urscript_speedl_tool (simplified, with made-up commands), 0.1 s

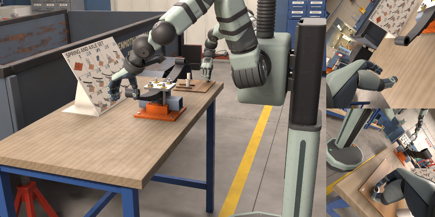R 220 567 2008, -1 100 -3, -35 -4 -93, 9, tips 12 23 104, 13 52 106, 6 36 62, -8 34 55. L -132 390 1193, 0 100 0, 82 0 -57, 40, tips 37 -22 103, 17 -75 105, 6 -75 107, -11 -74 102. Base. Camera 1388, -1 34 94, 100 3 0

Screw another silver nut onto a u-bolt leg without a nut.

right: speedl(in_tool([0.000, 0.000, 0.000, 0.00, 0.00, 0.00]), a=5)
right: rq_move(255)
right: set_thumb([0.000, 0.030, -0.010])
right: set_index([0.006, -0.028, -0.008])
right: set_middle([0.000, 0.000, -0.010])
right: set_ring([0.000, 0.000, -0.010])
left: speedl(in_tool([0.000, 0.000, 0.000, 0.00, 0.00, 0.00]), a=5)
left: rq_move(129)
left: set_thumb([0.000, 0.000, 0.000])
left: set_index([0.000, 0.000, 0.000])
left: set_middle([0.000, 0.000, 0.000])
left: set_ring([0.000, 0.000, 0.000])
set_base([0.000, 0.000, 0.00])
